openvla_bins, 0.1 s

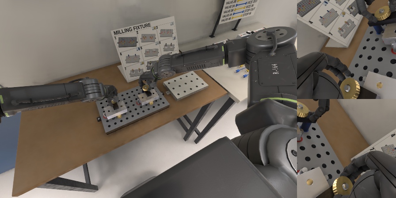R -13 -60 667, 0 61 79, -79 -49 37, 26, tips 13 21 104, 20 59 105, 4 60 105, -8 34 52, -17 33 47. L -171 5 616, 0 61 79, -9 79 -61, 46, tips 13 -10 104, 20 -69 105, 5 -69 105, -8 -34 55, -18 -32 50. Base. Camera 583, 0 -61 -79

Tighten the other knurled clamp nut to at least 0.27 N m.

128 128 128 128 136 138 37 128 129 127 128 128 128 128 128 128 128 128 128 128 128 128 128 128 128 128 128 128 146 128 128 128 128 128 128 128 128 128 128 128 128 128 128 128 128 128 128
